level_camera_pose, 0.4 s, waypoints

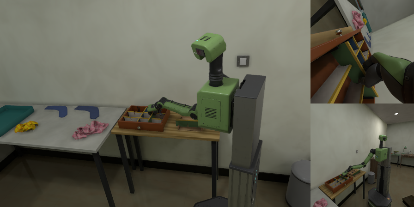R -141 997 1653, 4 85 52, -95 -12 28, 0, tips 14 39 124, 25 53 125, 6 54 125, -10 38 61. Base. Camera 1068, -6 48 88, 99 12 0
R465749663504585552405488528000t500500500i500500500m500500500r500500500 B500500500

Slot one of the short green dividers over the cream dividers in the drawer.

R465755663504586552405488528000t503518493i497491496m499491496 B500500499
